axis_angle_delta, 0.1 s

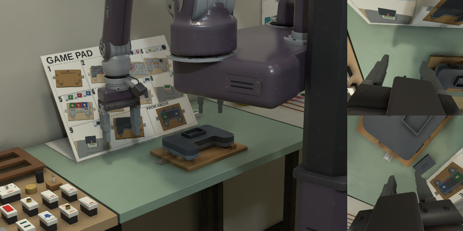R 325 -219 85, 0 1 -100, 81 58 0, 44. L 408 64 81, 0 0 -100, -36 -93 0, 72. Base. Camera -493 962 546, 60 -74 -32, -78 -62 -4

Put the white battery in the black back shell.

right position: 1.9 -6.3 -0.7; rotation: -0.02 -0.02 -1.00 23.5
left position: 0.0 0.0 0.0
base: 0.0 0.0 0.0
